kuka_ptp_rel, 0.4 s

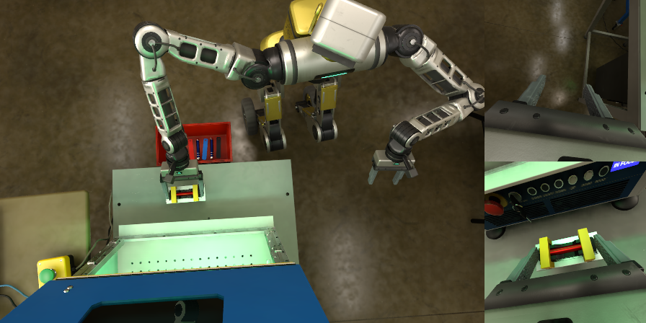R joints 37 123 -70 123 -121 11 46, 347 -510 101, 70 -9 -71, -13 -99 0, 103. L joints 61 48 -61 132 -131 91 60, 436 142 115, 55 -12 -83, -21 -98 0, 72. Torso joints 302. Base. Camera 439 -352 1284, -13 4 -99, 20 98 1

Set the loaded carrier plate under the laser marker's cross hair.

R: PTP_REL {A1 5.75, A2 0.47, A3 16.80, A4 8.78, A5 6.27, A6 25.18, A7 11.01}
R: GRIP(92.9)
L: PTP_REL {A1 -0.14, A2 0.02, A3 -0.11, A4 -0.04, A5 -0.19, A6 -0.14, A7 0.00}
SET_torso({t1 1.1})
